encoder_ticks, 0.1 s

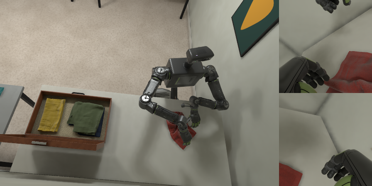R joints 101 37 -88 91 83 -65 26, 569 -107 210, 0 -1 -100, 86 51 -1, 43, tips 15 17 124, 21 76 126, 4 76 125, -13 77 122, -28 79 110. L joints 69 20 -76 125 25 -112 86, 438 19 118, 21 1 -98, -98 -6 -21, 44, tips 15 -17 124, 21 -76 126, 4 -76 126, -13 -77 122, -28 -78 109. Torso joints 353. Base. Camera 770 -616 1516, -42 15 -90, 13 99 10
3199,2470,1041,3080,2996,1311,2345,43,15,17,124,21,76,126,4,76,125,-13,77,122,-28,79,110,2836,2270,1188,3470,2338,778,3029,44,15,-17,124,21,-76,126,4,-76,126,-13,-77,122,-28,-78,109,353,0,0,2048

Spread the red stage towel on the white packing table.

3165,2451,1045,3044,3004,1344,2274,44,15,17,124,21,76,126,4,76,125,-13,77,122,-28,79,110,2837,2313,1223,3472,2365,775,3015,43,15,-18,124,21,-76,126,4,-76,126,-13,-77,122,-28,-78,109,353,0,0,2048
